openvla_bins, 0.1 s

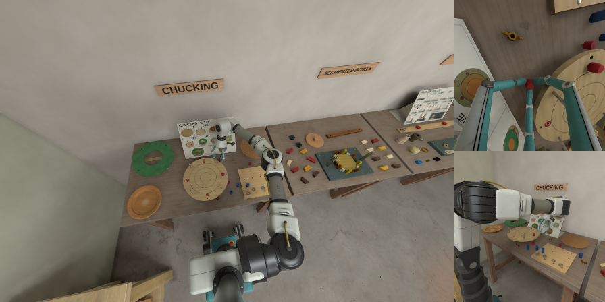R -56 68 1120, -11 74 66, -56 51 -66, 15, tips 0 -14 198, 12 7 199, -12 7 198. Base. Head -10 58. Camera 1005, 0 -53 -85

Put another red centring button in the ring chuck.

127 121 116 128 128 128 0 128 128 128 128 128 128 128 128 128 128 128 128 128 128
